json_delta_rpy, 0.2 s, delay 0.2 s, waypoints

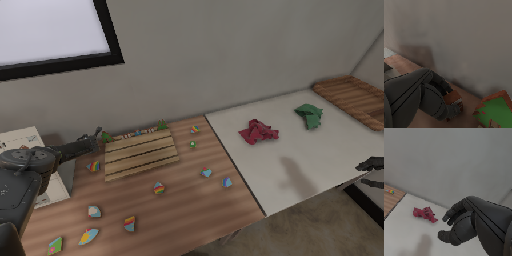R 383 -431 301, 38 25 -89, 92 3 40, 19, tips 13 24 105, 18 55 106, 3 56 106, -11 56 102, -23 57 92. L 601 561 39, 50 5 -87, -5 -99 -9, 21, tips 13 -18 105, 18 -53 105, 3 -50 106, -11 -47 103, -24 -55 92. Base. Camera 132 7 701, 69 6 -72, 9 -100 0

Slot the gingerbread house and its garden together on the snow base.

{"right": {"position": {"x": -0.1, "y": -0.4, "z": -0.1}, "rotation": {"roll": -0.2, "pitch": 0.3, "yaw": 0.2}, "thumb": {"thumb_x": 0.0, "thumb_y": 0.1, "thumb_z": 0.0}, "index": {"index_x": 0.0, "index_y": -0.2, "index_z": 0.0}, "middle": {"middle_x": 0.0, "middle_y": 0.7, "middle_z": 0.0}, "ring": {"ring_x": 0.0, "ring_y": 0.2, "ring_z": 0.1}, "little": {"little_x": 0.0, "little_y": 0.1, "little_z": 0.0}}, "left": {"position": {"x": 0.0, "y": 0.0, "z": 6.0}, "grip": 0.05, "thumb": {"thumb_x": 0.0, "thumb_y": -17.0, "thumb_z": -4.0}, "index": {"index_x": -1.0, "index_y": 9.0, "index_z": -2.0}, "middle": {"middle_x": 0.0, "middle_y": 2.3, "middle_z": -2.6}, "ring": {"ring_x": 0.1, "ring_y": 1.6, "ring_z": -0.3}, "little": {"little_x": 0.1, "little_y": 7.6, "little_z": 0.0}}, "base": {"forward": 0.0, "left": -0.2, "turn_left": -0.1}}
